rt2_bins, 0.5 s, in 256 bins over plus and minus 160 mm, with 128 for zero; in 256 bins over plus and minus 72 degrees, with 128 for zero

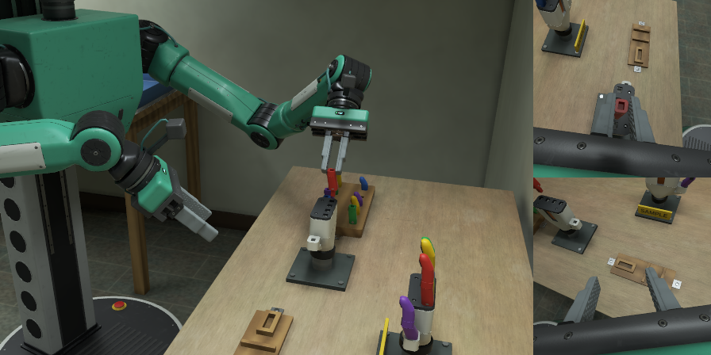R 662 -281 1007, 50 49 -71, 70 -71 0, 58. L 732 38 1006, 17 -68 -71, -97 -24 0, 17. Base. Camera 1161 -931 1431, -47 79 -39, 86 51 1

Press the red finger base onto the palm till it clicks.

0 128 128 128 128 128 128 120 135 89 118 128 128 128 255 128 128 128
